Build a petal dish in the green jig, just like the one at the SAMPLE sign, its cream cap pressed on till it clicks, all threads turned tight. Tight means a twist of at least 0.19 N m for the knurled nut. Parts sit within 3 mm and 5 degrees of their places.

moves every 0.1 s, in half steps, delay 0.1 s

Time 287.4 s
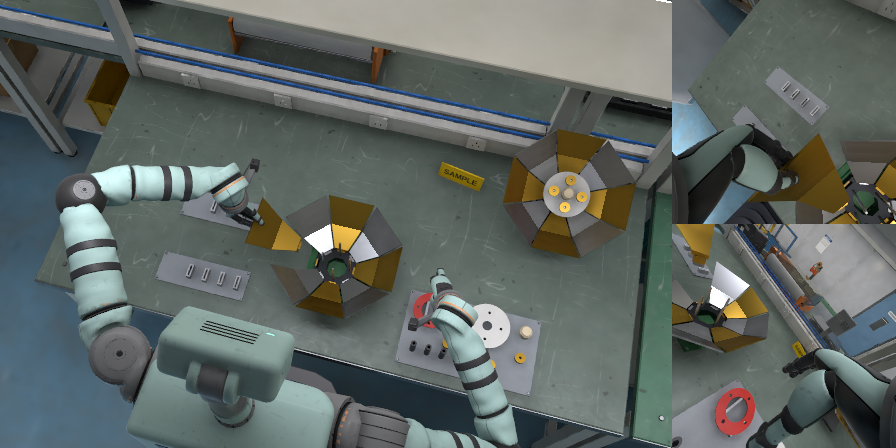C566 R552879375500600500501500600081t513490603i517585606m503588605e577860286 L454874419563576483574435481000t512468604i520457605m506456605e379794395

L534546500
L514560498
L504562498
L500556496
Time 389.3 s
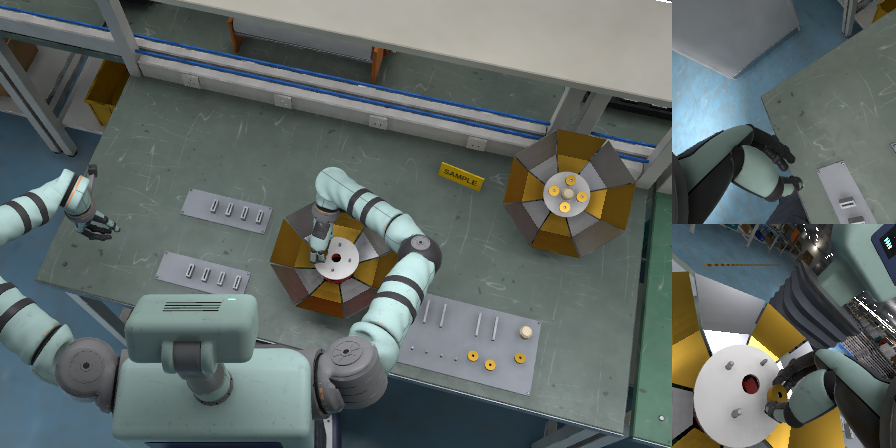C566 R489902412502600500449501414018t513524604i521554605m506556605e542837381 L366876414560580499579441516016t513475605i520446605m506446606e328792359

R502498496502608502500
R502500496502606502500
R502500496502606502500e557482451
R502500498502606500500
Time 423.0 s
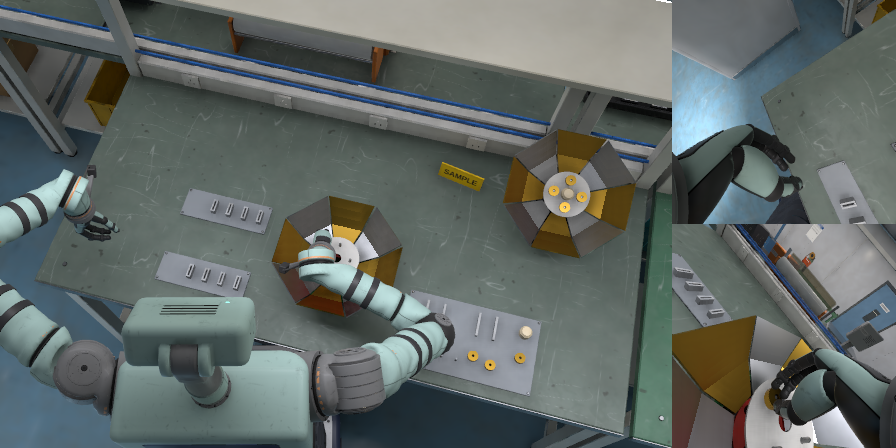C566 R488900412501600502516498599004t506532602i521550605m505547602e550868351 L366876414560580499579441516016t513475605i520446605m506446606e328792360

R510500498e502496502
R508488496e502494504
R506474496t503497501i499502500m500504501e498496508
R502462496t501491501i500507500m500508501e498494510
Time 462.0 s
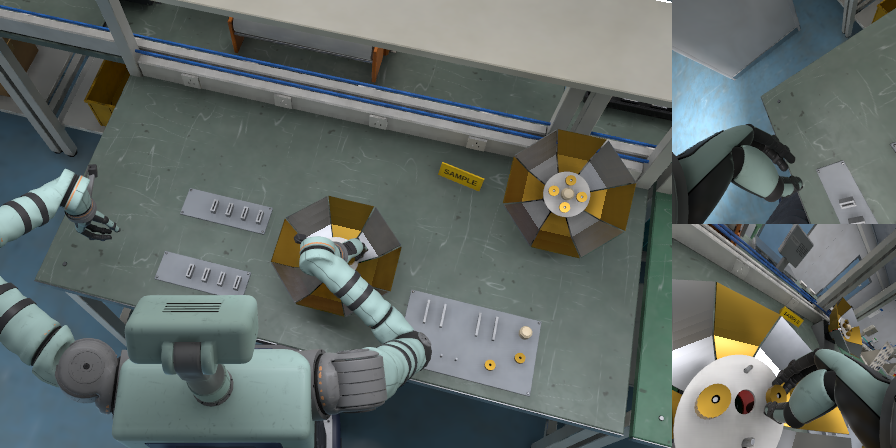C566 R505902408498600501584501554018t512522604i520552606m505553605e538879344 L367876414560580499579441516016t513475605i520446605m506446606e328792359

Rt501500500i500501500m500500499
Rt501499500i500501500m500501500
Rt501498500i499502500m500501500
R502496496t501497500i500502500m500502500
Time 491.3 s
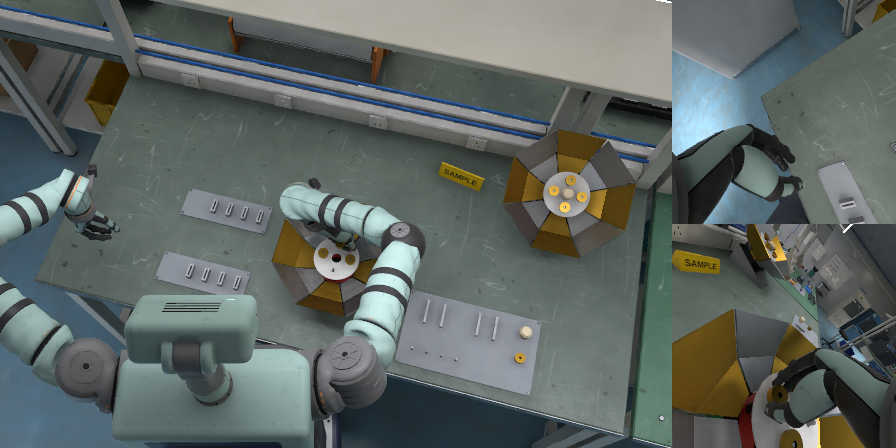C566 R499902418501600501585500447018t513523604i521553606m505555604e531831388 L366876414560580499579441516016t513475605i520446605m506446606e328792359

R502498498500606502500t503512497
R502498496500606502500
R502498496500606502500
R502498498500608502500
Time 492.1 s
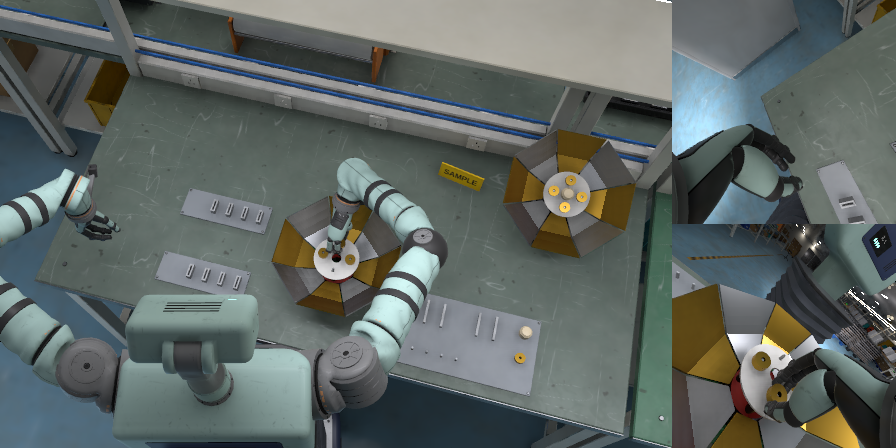C566 R499902418502600499440500420018t514523604i521553606m505554604e544830382 L367875414560580499579441516016t513475605i520446605m506446606e328792359

R500498498500608502500
R500500498502608502500
R500500498502606500500e551466455
R502500498502602500500
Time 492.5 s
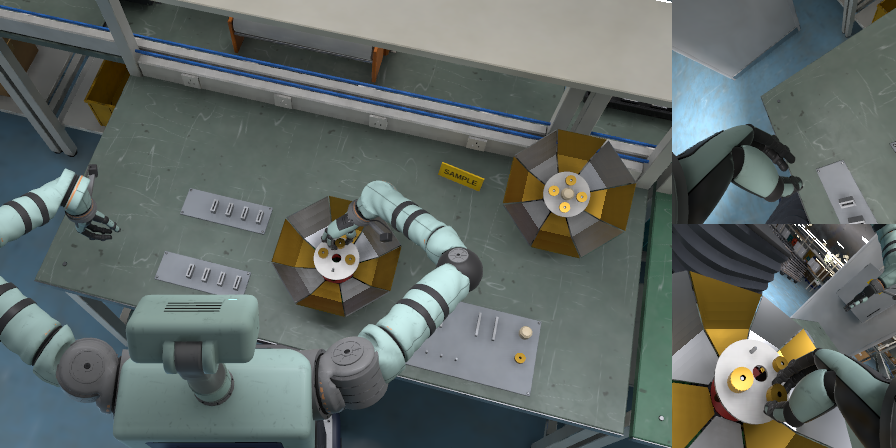C566 R499902418501600498400501491018t514523605i521553606m505554604e560828370 L367875414560580499579441516016t513475605i520446605m506446606e328792359

R500498498502580502500e514444494
R500498498502558502500
R500500496502546502500
R498498496500544502500e510516486
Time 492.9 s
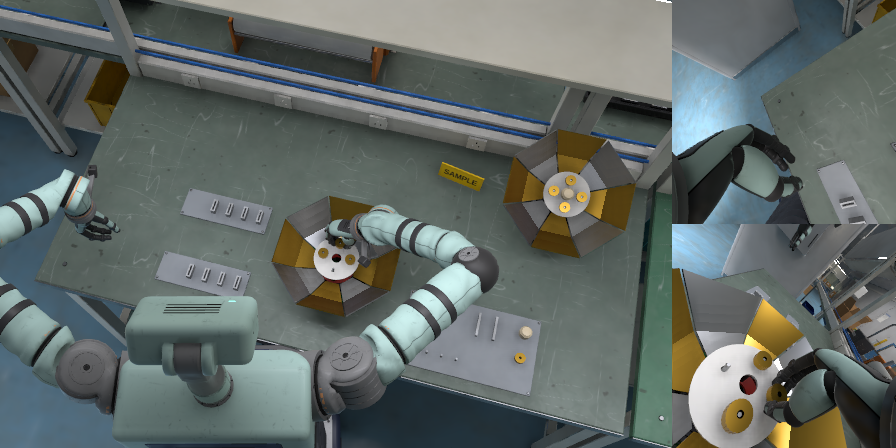C566 R499902418500600498414501552018t514523605i521553606m505554604e563815368 L366876414560580499579441516016t513475605i520446605m506446606e328793359

R496500494498556500500e527570460
R500500496500580500500
R502500498504598500500
R502498500504606498500
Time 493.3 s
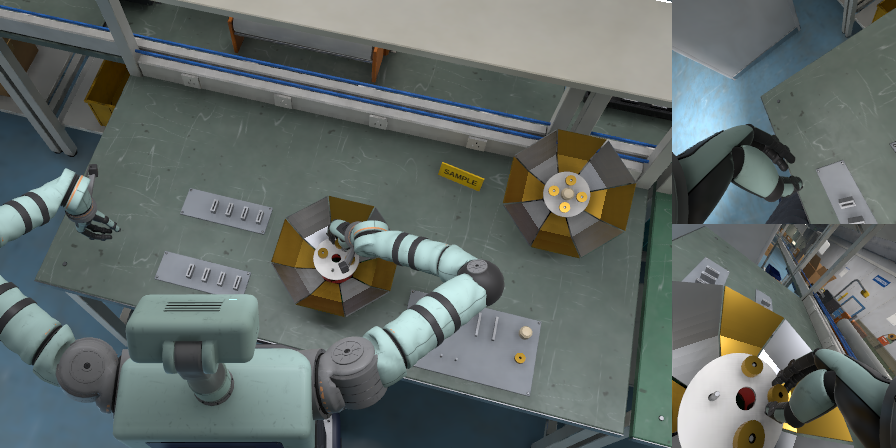C566 R499902418498600498446501584017t512523604i521552606m505554604e567825362 L367876414560580499579441516016t513475605i520446605m506446606e328792359

R500498500502608500500
R500498500502608500500
R502498500502608498500
R502500500500608496500t502512497m500497499e425558539
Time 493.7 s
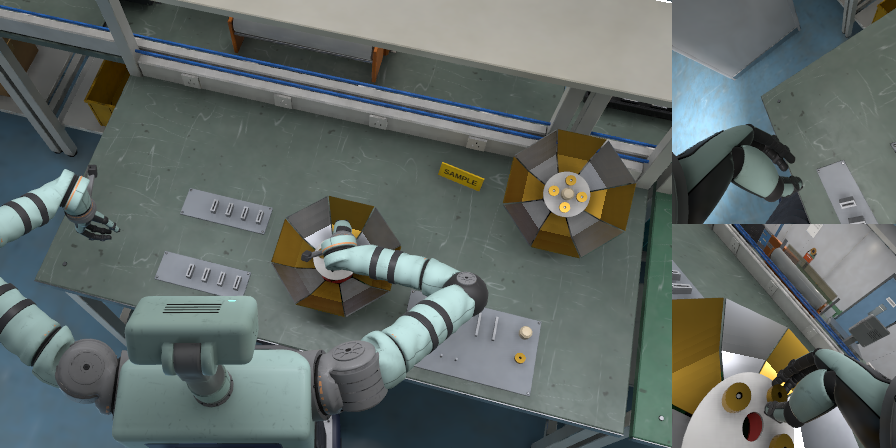C566 R499902418497600500525500597018t513523605i521553606m505554604e561841364 L367875414560580499579441516016t513475605i520446605m506446606e328792359

R500498500500596496500
R494496500500562498500e438562507
R492494502502536498500e423632447
R504498498500526498500t503507498i499496499m500497499e409646419
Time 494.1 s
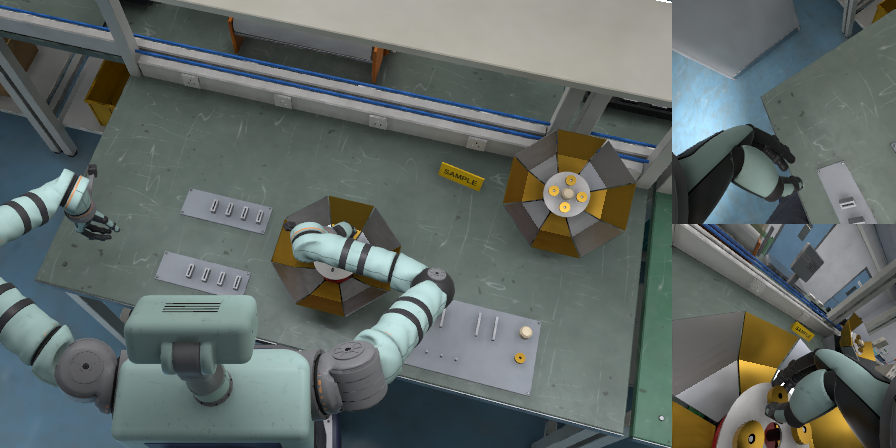C566 R498902419498600502580500559018t511523604i521552606m505555605e547853369 L366876414560580499579441516016t513475605i520446605m506446606e328792359

R512502492498516498500t500499500i500501500m500497499
Rt499498500i500503500m500499499
Rt498497500i500503500m500500499
Rt499497500i500503500m500501499
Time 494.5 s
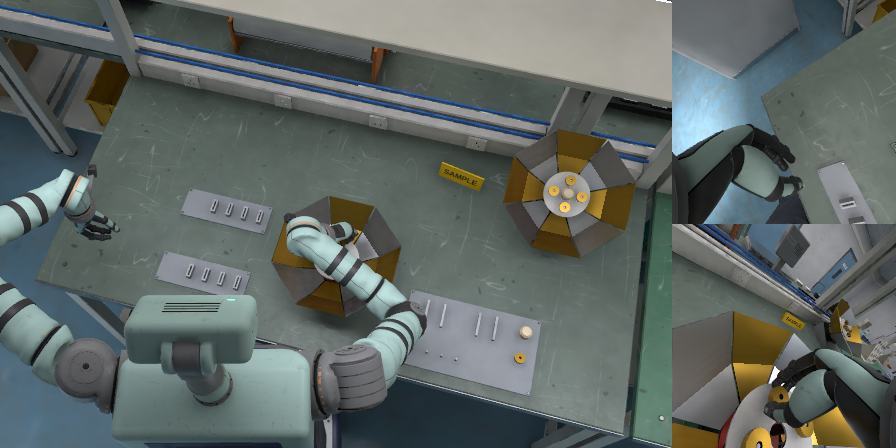C566 R498902419499600502587500549019t513523604i521552605m505556605e535872359 L366876414560580499579441516016t513475605i520446605m506446606e328792359

Rt499497500i500503500m500502500
Rt500495500i500507500m500505501
Rt500497500m500503501
Rt500499500
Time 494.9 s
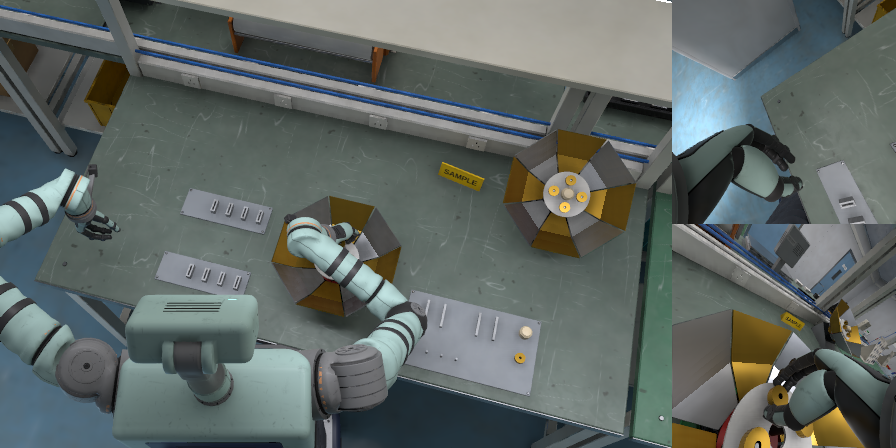C566 R499902418499600502587500549026t512519604i521556605m505558605e535872358 L367875414560580499579441516016t513475605i520446605m506446606e328792359

hold
R502496498498492500500
R502496498498470498500
R502494498498444498500
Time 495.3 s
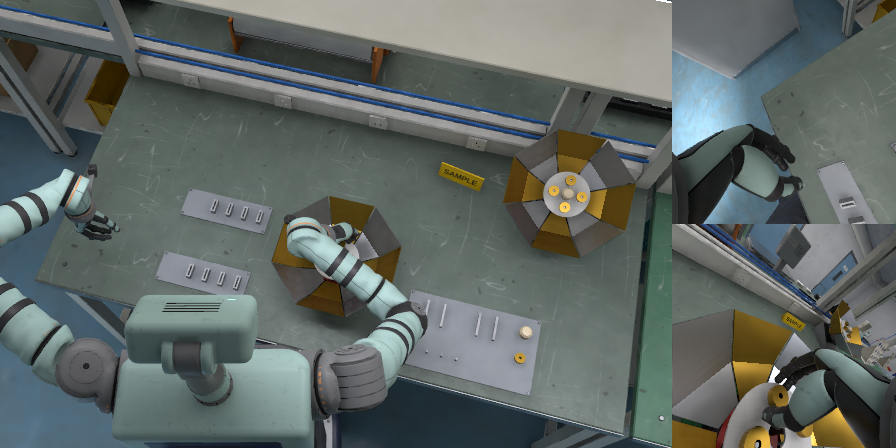C566 R499902418499600501586500551030t512518604i521561605m505560605e536871359 L366876414560580499579441516016t513475605i520446605m506446606e328792359

R502496498498418500500
R502498496498400500500
R502496498500392502500
R502496498500390502500
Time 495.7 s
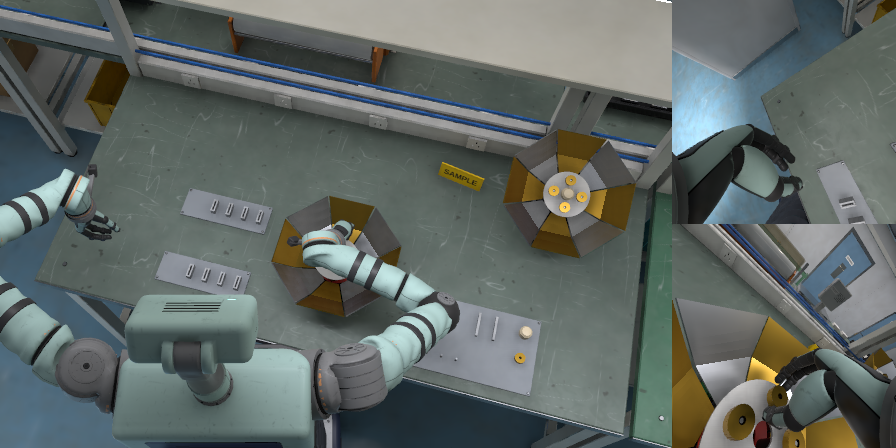C566 R499902418501600500544499590030t512518604i521561605m505560605e553858359 L367876414560580499579441516016t513475605i520446605m506446606e328792359

R502496496500392502500
R500496496498392502500e546418493
R500496498498394502500
R502496500500398504500e510418528
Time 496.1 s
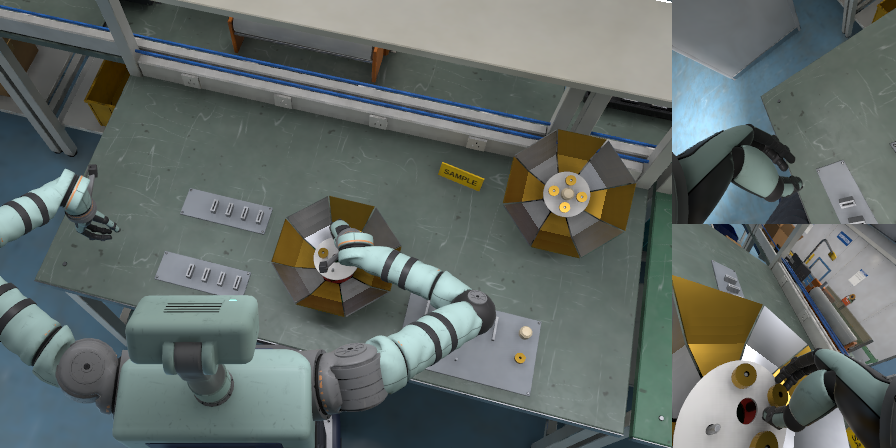C566 R499902418502600500462501593030t512518604i521561605m505560605e567841356 L367875414560580499579441516016t513475605i520446605m506446606e328792359

R502494500500408504500
R504494504500418502500e486478528
R502494502500412502500
R498494498498400502500
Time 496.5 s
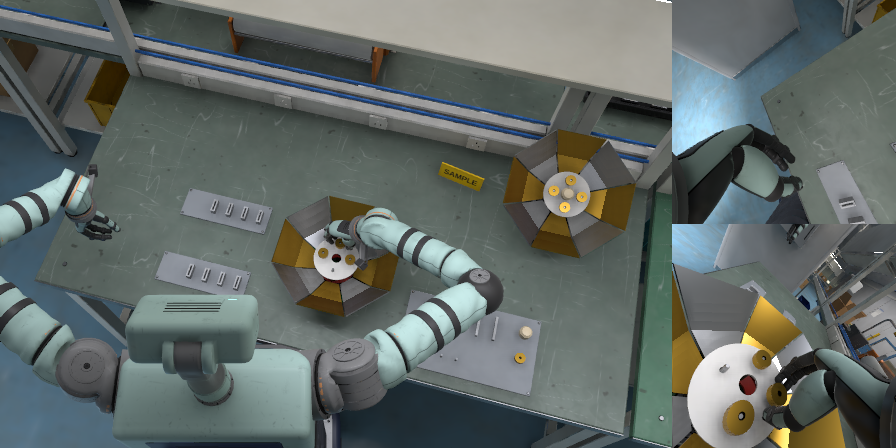C566 R499902418501600500411501545030t512518604i521561605m505560605e567829361 L367876414560580499579441516016t513475605i520446605m506446606e328792359

R498496496498394502500
R498496498500392502500
R498496498500392500500
R498496498498392498500
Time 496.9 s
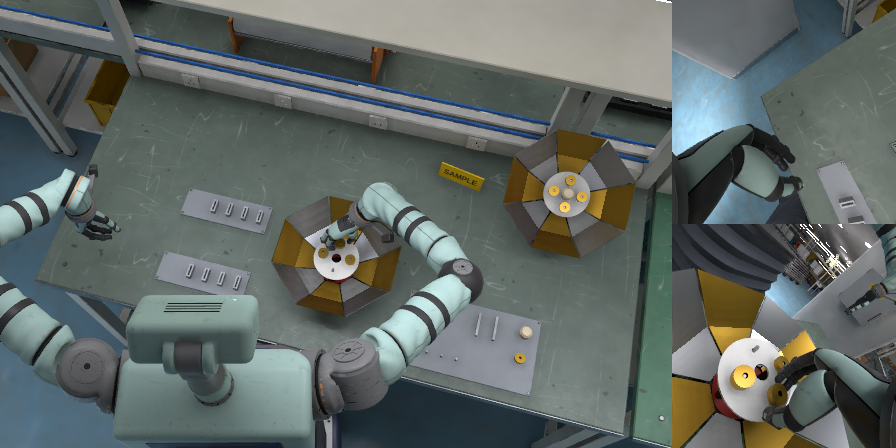C566 R499902418499600501405500468030t512518604i521561605m505560605e558835370 L367875414559580499579441516016t513475605i520446605m506446606e328792359

R498496498498392498500
R500496496500392498500
R500496496502392498500
R500496498502392496500
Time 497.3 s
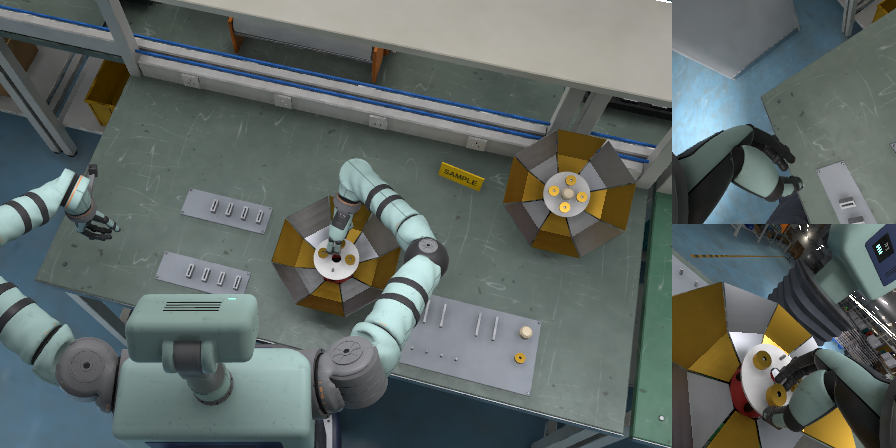C566 R499902418498600500460499409030t512518604i521561605m505560605e542836381 L367876414560580499579441516016t513475605i520446605m506446606e328792359

R502498498502392496500
R502498498500392496500
R502498498500392496500e476496510
R502496500502392498500t501502500i499499500e492492506
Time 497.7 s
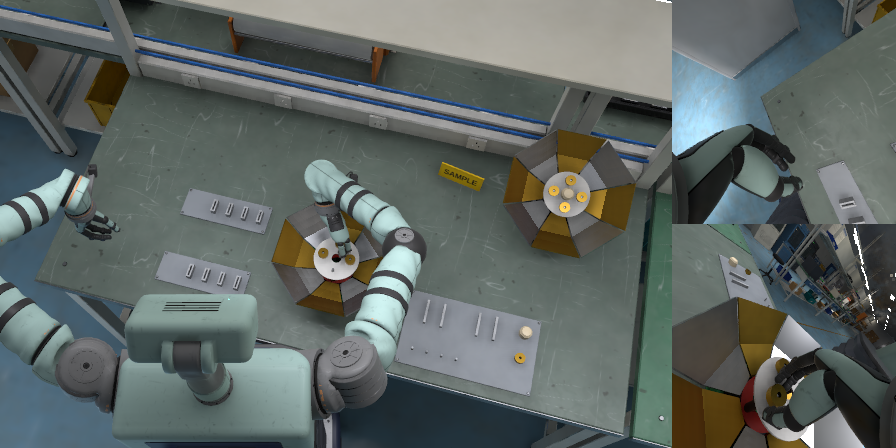C566 R499902418499600500540500408030t512518604i521561605m505560605e532836386 L366876414560580499579441516016t513475605i520446605m506446606e328792359

R502496500502392498500t501506500i499495500m500495500e506492500
R502498498500394498500
R502498498500410500500t500505500i500495500m500495500
R502498498500438500500t500499500i500495500m500495500
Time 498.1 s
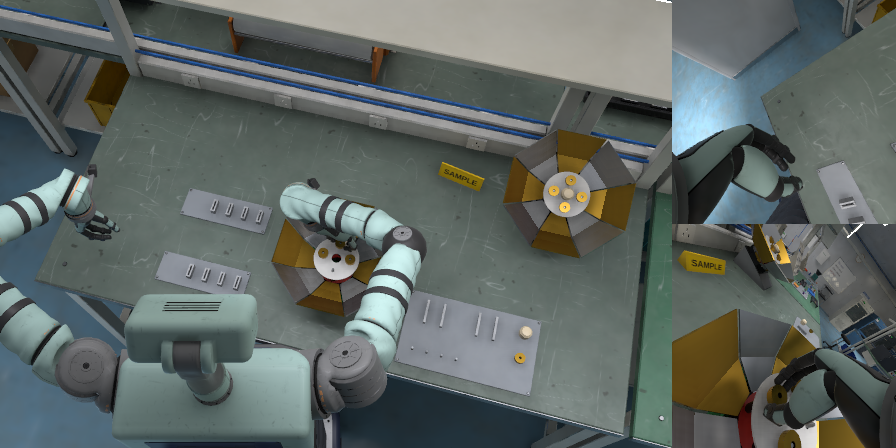C566 R499902418500600500595500469023t513522605i520557605m505557605e533835386 L366876414560580499579441516016t513475605i520446605m506446606e328792359

R502498498502464500500i500495500m500500499
Rm500501500
R500498498500498500500t500506499i500499499m500498499
Rt500511498i500497499m500495499
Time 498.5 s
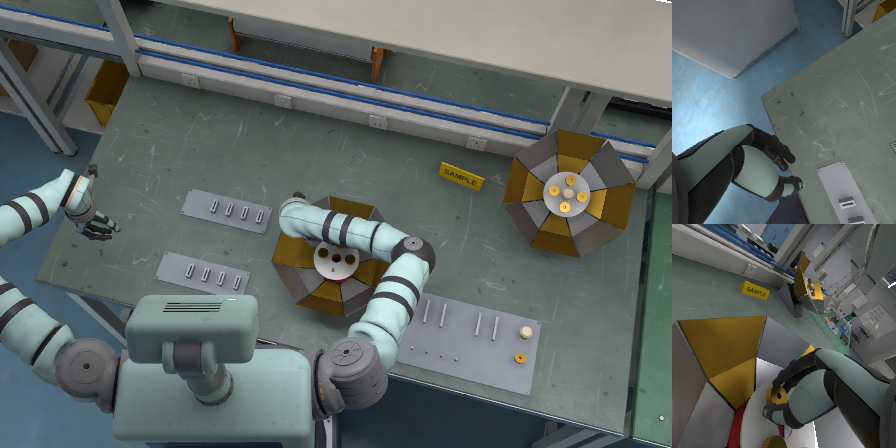C566 R499902418500600500600500501022t513520605i520554606m505555605e537839383 L367875414560580499579441516016t513475605i520446605m506446606e328792359

Rt500509498i500498499m500496499
Rt500506498
Rt500506499i499497499
Rt500507499i499496499m500496499
hold
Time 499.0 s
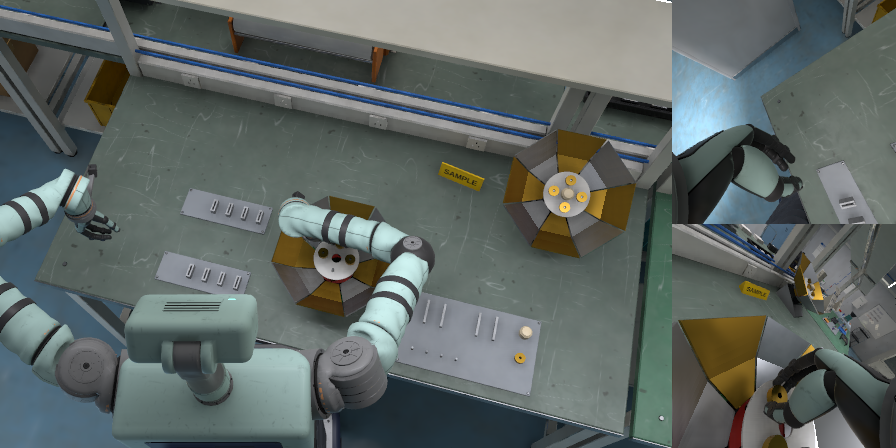C566 R499902418500600500600500501019t514523604i520554605m506555605e537839383 L366876414560580499579441516016t513475605i520446605m506446606e328792359

R502498496t500508498
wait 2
R502498496500524500500t500509498m499495498
R502498496500550500500t500510497i499495498
R502498498500576500500i499496498
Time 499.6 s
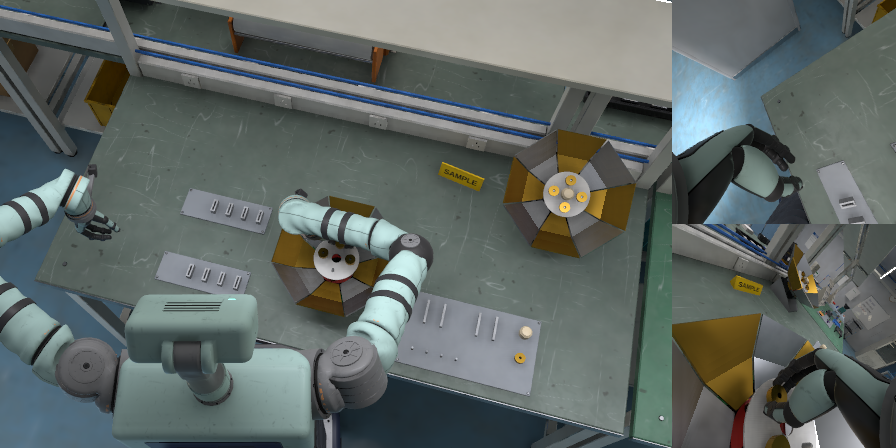C566 R499902418500600500599500487019t514523605i520554605m505554605e536838384 L366876414560580499579441516016t513475605i520446605m506446606e328792359

R502498496500596502500t500508498i499497499m500496499
R502496496500604502500t500510498
R502496496500606500500t500511497i499496499m500495498
R502496498500606500500
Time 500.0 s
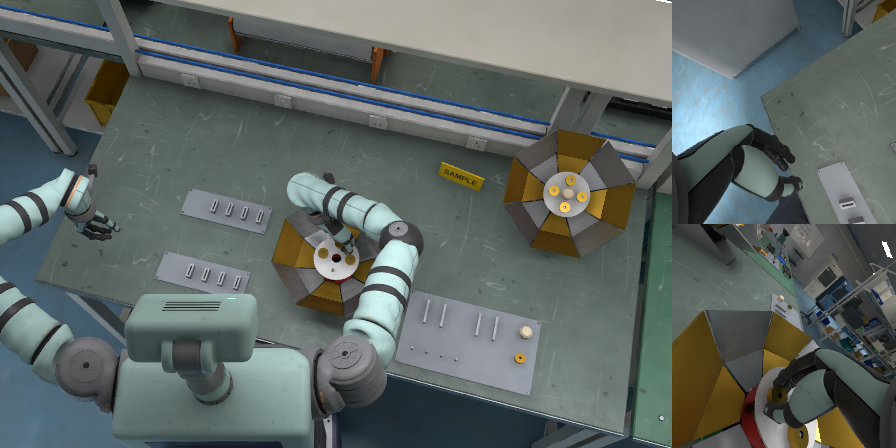C566 R499902418500600500565500424019t514523604i520554605m505554605e531832388 L366876414560580499579441516016t513475605i520446605m506446606e328792359

R502498498500606502500
R500498496500606502500
R500496498500606502500i500495499
R500498498500606502500
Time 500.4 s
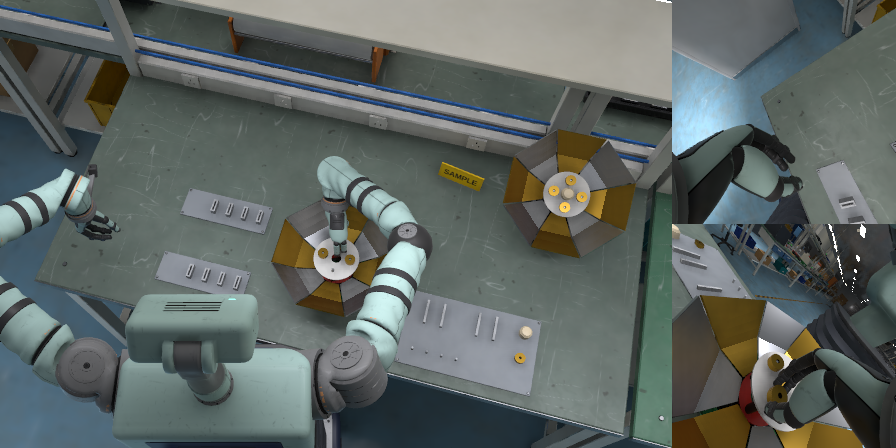C566 R499902418500600500487500401018t513523604i520554605m505555605e535831386 L367875414560580499579441516016t513475605i520446605m506446606e328792359

R502498498500606500500
R502496498500606500500
R502496498502604502500e573492449
R502498500502604502500
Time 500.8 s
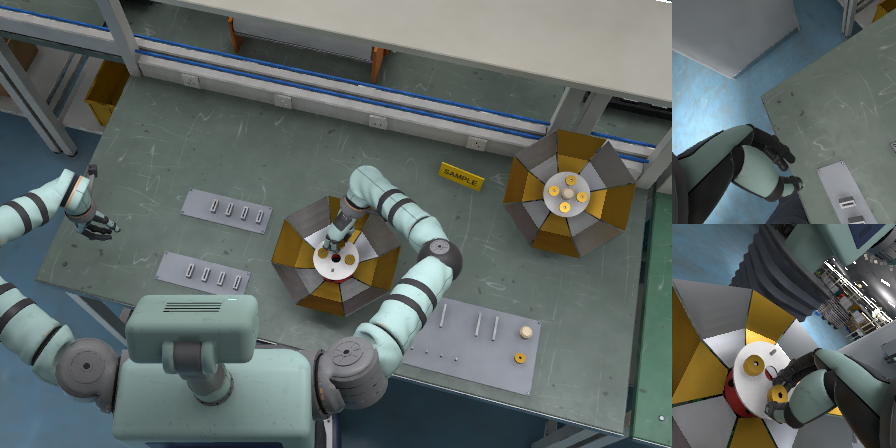C566 R499902418501600500418500443018t513524604i521554605m505555605e549832378 L367875414560580499579441516016t513475605i520446605m506446606e328792359

R502498500502606502500
R502498500502606500500e551466455
R504498500502602500500
R504498498502586500500e514438496
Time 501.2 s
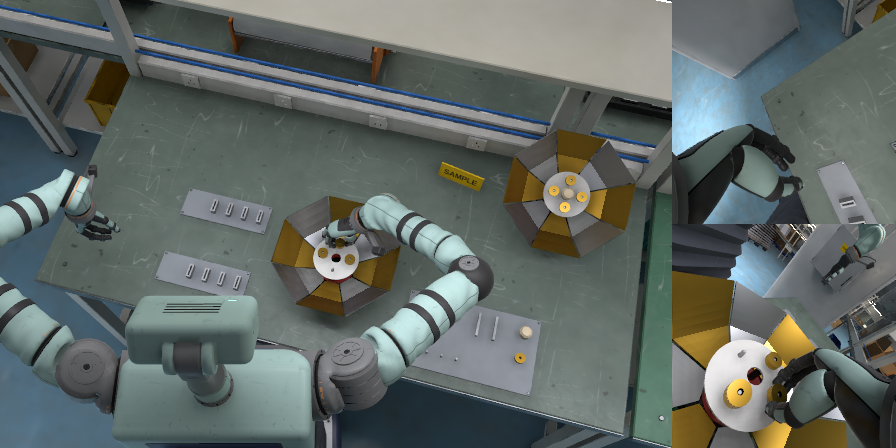C566 R499902418501600499402501522018t513524604i521555606m505555605e563827367 L367875414560580499579441516016t513475605i520446605m506446606e328792359

R502498496502566502500t501509498i498493498m500493498
R500498496502558502500e512506484
R498498496500564500500e521562462
R502498496500584498500e513588460
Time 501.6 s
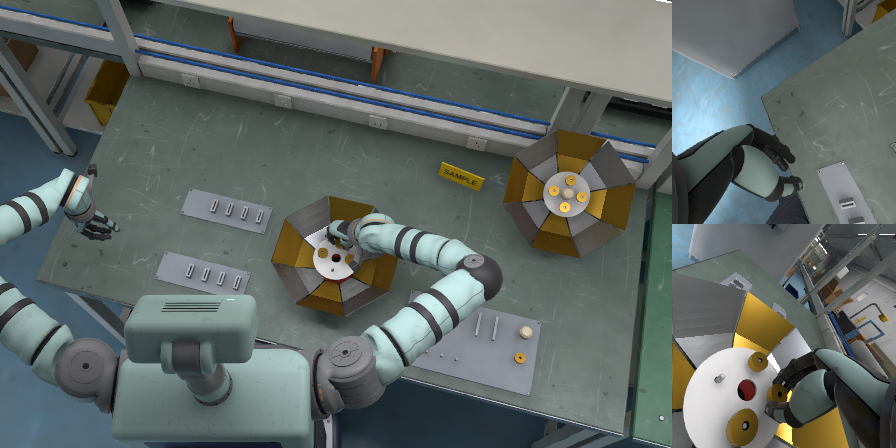C566 R499902418500600499427501569018t513524604i521554605m505554605e566819365 L366876414560580499579441516016t513475605i520446605m506446606e328792359

R504498498502598498500
R504498498504606498500
R502498500504608498500
R500498500502608498500
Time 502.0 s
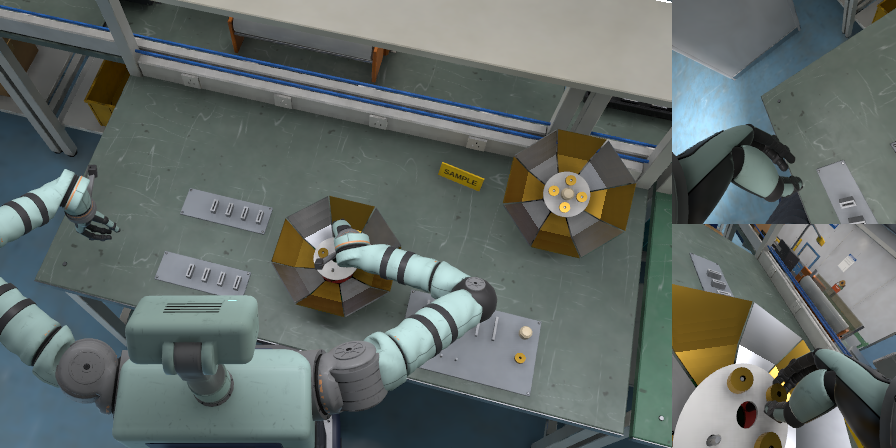C566 R499902418499600499495501600018t514524604i521554605m505554605e566837360 L366875414560580499579441516016t513475605i520446605m506446606e328792359

R502498498502608498500e430564537
R502498498500606496500
R502496498500596496500
R494494500502566496500t501511497m500496498e420584493
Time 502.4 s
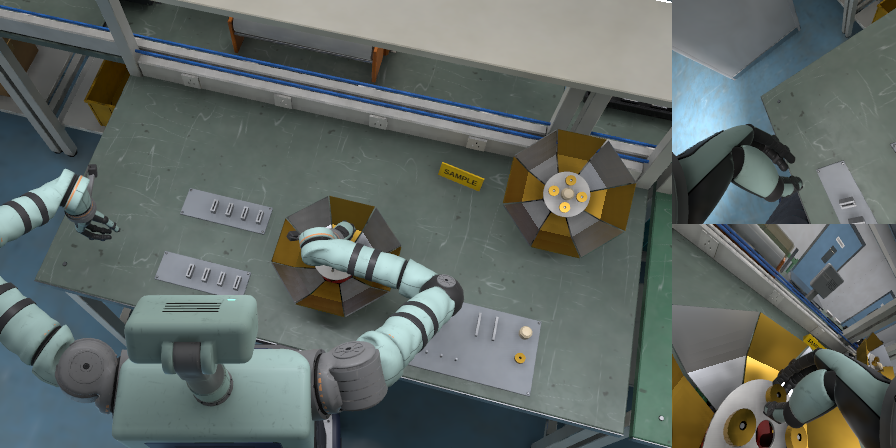C566 R499902418498600500570502572018t514523605i520553605m505553605e552851366 L366876414560580499579441516016t513475605i520446605m506446606e328792359

R494494502502542496500t501509498i499496499m500497499e391644433
R504498496500524498500t502503500i500499500m500498500e411612433
R508500492t502499500i500501500m500499499
Rt501499500i500502500m500501500
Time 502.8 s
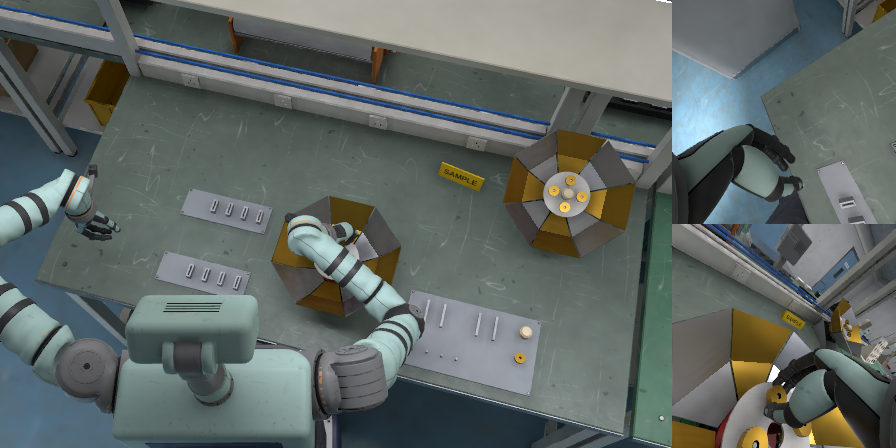C566 R499902418499600500587501549019t513522605i520553605m505554606e534873358 L366875414560580499579441516016t513475605i520446605m506446606e328792359

Rt500498500i500502500m500502500
Rt500498500i500503500m500502500
Rt500496500i500504500m500504500
hold
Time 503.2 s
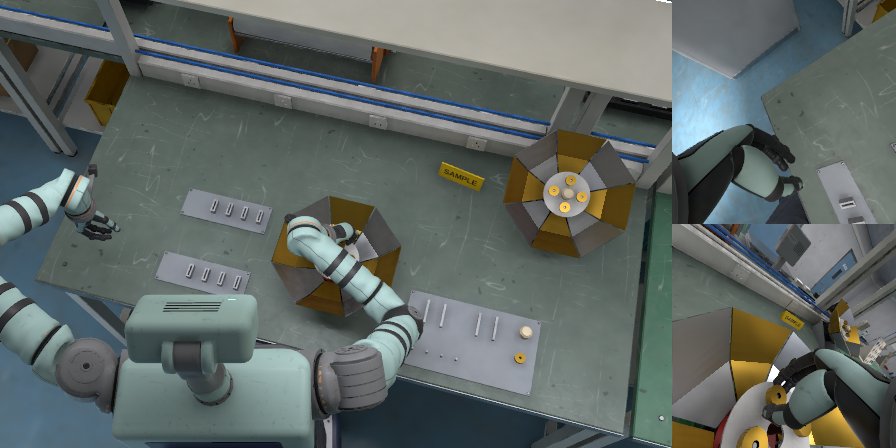C566 R499902418500600500587500549024t513519605i520556605m505556605e533874357 L367876414560580499579441516016t513475605i520446605m506446606e328792359

R500496498t500498500i500503500m500503500
Rt500501500m500502500
R500496498500496500500
R500496498500478500500m500501500
R502498498500454500500
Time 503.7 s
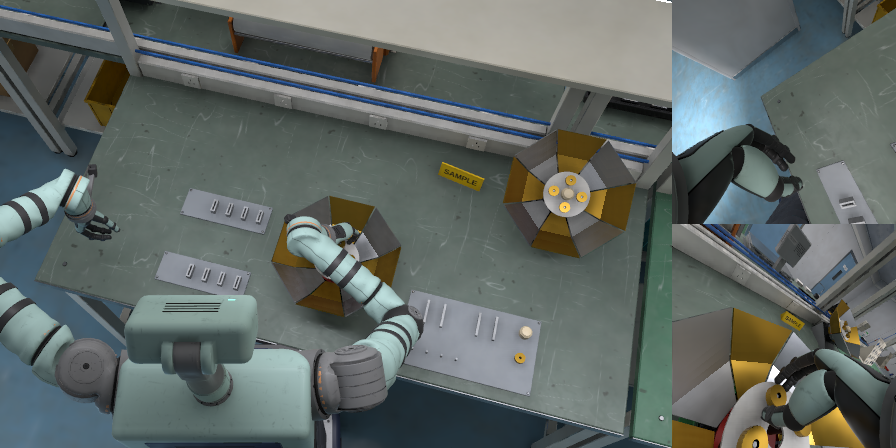C566 R499902418500600500587500550029t513518605i520559605m505559605e534873357 L366876414560580499579441516016t513475605i520446605m506446606e328792359

R504498498500426500500t499500500
R504496498500402502500
R502496498498392502500
R500494498500390502500e582416481
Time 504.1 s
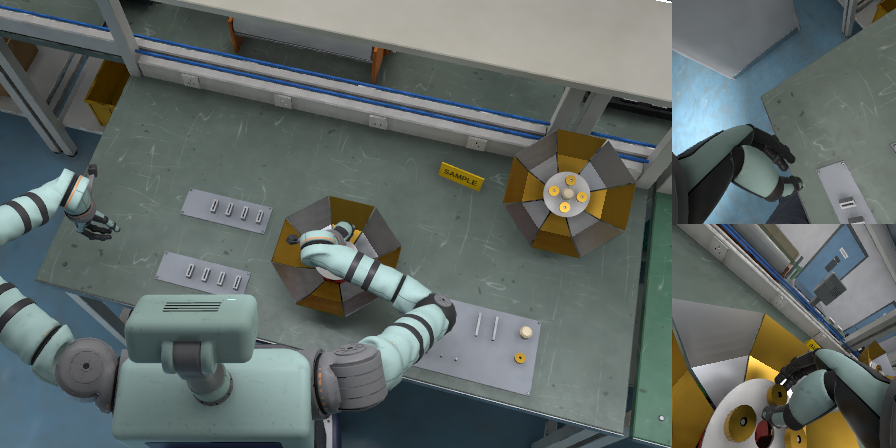C566 R499902418501600500549499587029t513518605i520560605m505560605e552859359 L366876414560580499579441516016t513475605i520446605m506446606e328792359

R500494498500392502500
R502496498500392502500
R502496498498392502500
R500496498498396504500e514416524
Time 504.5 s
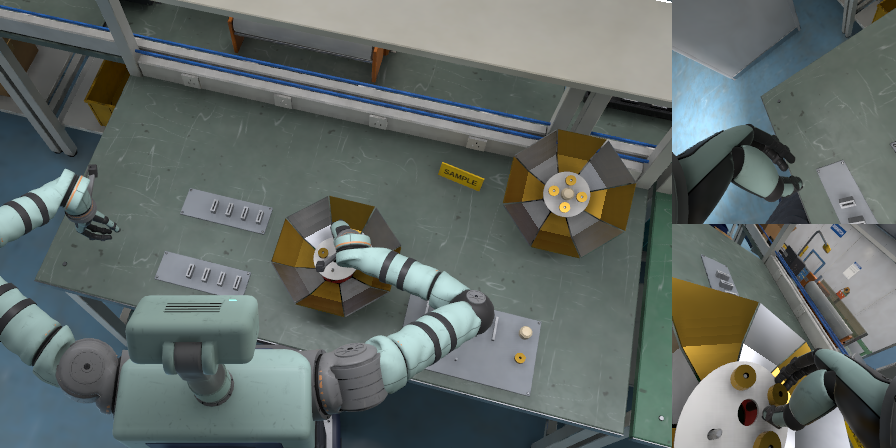C566 R499903418501600500469501595029t513518605i520560605m505560605e567842355 L367875414560580499579441516016t513475605i520446605m506446606e328792359

R502494500500406504500
R504492504502414502500
R502494504500414502500
R500494500498404502500
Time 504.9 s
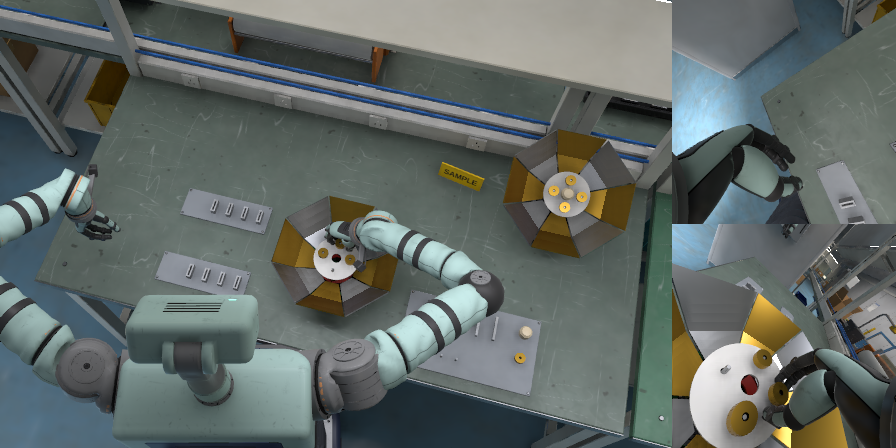C566 R499902418501600500413501549029t513518605i520560605m505560605e567828361 L367876414560580499579441516016t513475605i520446605m506446606e328792359

R498494498498394502500
R496494498500392502500
R498496498500392502500
R498496498498392500500
